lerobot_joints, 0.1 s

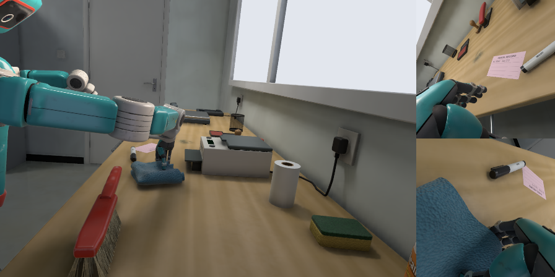R joints 86 31 -85 61 95 -68 -36, 438 -123 18, -12 -24 -96, 43 86 -27, 38, tips 10 5 82, 14 53 83, 2 54 82, -8 55 80, -18 54 72. L joints 94 59 -84 96 72 -57 27, 439 190 103, 6 -1 -100, -97 25 -6, 63, tips 10 8 81, 14 -68 82, 3 -70 83, -9 -70 81, -18 -67 68. Torso joints 325. Camera -61 -677 287, 77 60 -22, 63 -77 9
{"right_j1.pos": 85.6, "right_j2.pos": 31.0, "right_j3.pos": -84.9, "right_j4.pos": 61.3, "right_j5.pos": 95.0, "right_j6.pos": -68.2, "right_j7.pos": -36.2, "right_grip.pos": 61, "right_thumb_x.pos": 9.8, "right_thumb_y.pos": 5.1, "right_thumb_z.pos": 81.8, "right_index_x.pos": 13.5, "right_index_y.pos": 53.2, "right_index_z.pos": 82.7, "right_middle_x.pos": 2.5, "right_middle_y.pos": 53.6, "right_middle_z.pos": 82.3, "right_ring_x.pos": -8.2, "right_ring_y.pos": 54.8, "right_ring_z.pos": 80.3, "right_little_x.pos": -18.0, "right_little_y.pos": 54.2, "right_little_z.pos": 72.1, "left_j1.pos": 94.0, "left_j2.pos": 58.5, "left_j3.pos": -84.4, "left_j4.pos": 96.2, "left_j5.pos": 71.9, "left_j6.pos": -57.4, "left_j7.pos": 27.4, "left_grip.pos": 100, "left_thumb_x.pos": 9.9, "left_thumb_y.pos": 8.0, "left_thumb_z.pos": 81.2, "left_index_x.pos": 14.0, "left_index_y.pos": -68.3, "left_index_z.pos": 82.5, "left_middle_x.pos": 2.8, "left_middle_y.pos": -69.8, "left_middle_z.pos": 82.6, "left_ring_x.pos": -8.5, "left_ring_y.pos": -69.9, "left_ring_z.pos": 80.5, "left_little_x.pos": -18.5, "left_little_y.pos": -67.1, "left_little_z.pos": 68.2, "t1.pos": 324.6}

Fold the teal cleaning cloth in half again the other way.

{"right_j1.pos": 85.8, "right_j2.pos": 31.2, "right_j3.pos": -84.8, "right_j4.pos": 61.5, "right_j5.pos": 95.1, "right_j6.pos": -68.4, "right_j7.pos": -36.2, "right_grip.pos": 45, "right_thumb_x.pos": 9.8, "right_thumb_y.pos": 10.0, "right_thumb_z.pos": 81.8, "right_index_x.pos": 13.5, "right_index_y.pos": 48.3, "right_index_z.pos": 82.7, "right_middle_x.pos": 2.5, "right_middle_y.pos": 49.1, "right_middle_z.pos": 82.3, "right_ring_x.pos": -8.2, "right_ring_y.pos": 49.8, "right_ring_z.pos": 80.3, "right_little_x.pos": -18.1, "right_little_y.pos": 49.8, "right_little_z.pos": 72.1, "left_j1.pos": 94.0, "left_j2.pos": 58.5, "left_j3.pos": -84.4, "left_j4.pos": 96.2, "left_j5.pos": 71.9, "left_j6.pos": -57.4, "left_j7.pos": 27.4, "left_grip.pos": 100, "left_thumb_x.pos": 10.0, "left_thumb_y.pos": 7.4, "left_thumb_z.pos": 81.3, "left_index_x.pos": 13.9, "left_index_y.pos": -69.7, "left_index_z.pos": 82.5, "left_middle_x.pos": 2.8, "left_middle_y.pos": -69.9, "left_middle_z.pos": 82.6, "left_ring_x.pos": -8.5, "left_ring_y.pos": -70.2, "left_ring_z.pos": 80.4, "left_little_x.pos": -18.4, "left_little_y.pos": -67.2, "left_little_z.pos": 68.1, "t1.pos": 324.6}
